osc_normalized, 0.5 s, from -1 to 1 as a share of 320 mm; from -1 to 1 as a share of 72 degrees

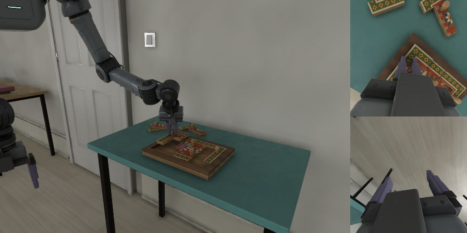R 387 -59 66, 0 0 -100, 0 -100 0, 94. L 337 525 70, -27 28 -92, 73 68 0, 16. Base. Camera 1034 -46 434, -73 61 -32, 64 77 0

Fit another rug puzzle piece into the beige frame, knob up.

[0.000, 0.000, 0.000, 0.000, 0.000, 0.000, -1.00, -0.001, 0.005, -0.028, 0.000, 0.000, 0.000, 0.99, 0.000, 0.000, 0.000]
